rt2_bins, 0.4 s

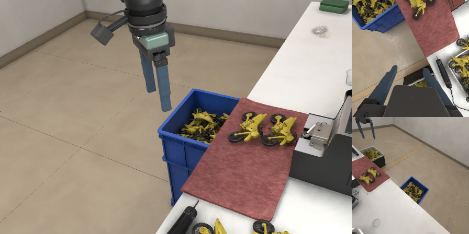R 241 -302 948, 0 0 -100, 18 -98 0, 64. Camera 169 -836 1314, 15 77 -62, 96 -26 -9

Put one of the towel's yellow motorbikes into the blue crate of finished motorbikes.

0 197 143 128 129 128 185 51
